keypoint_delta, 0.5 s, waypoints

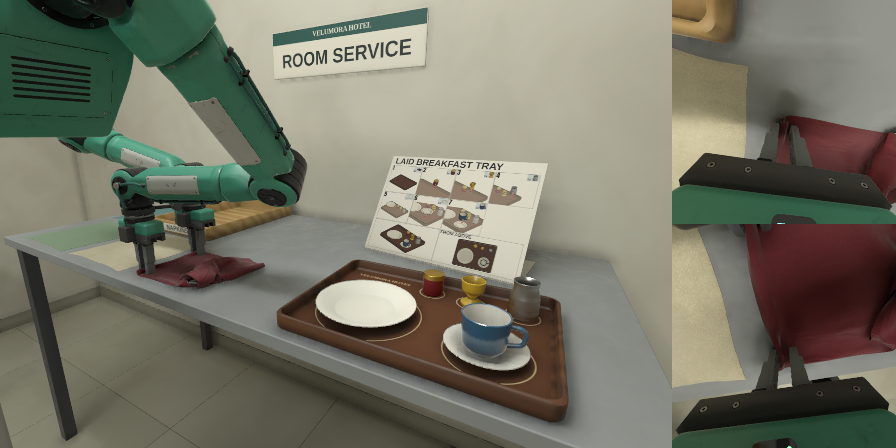R -462 322 803, 1 100 -1, 86 -1 -51, 16. L -389 321 936, 0 100 -1, 86 0 -51, 16. Base. Camera 335, 0 25 97, 100 0 0

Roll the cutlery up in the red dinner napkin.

R503503498515499493487499510 L503502499493500503507500495 B500500500
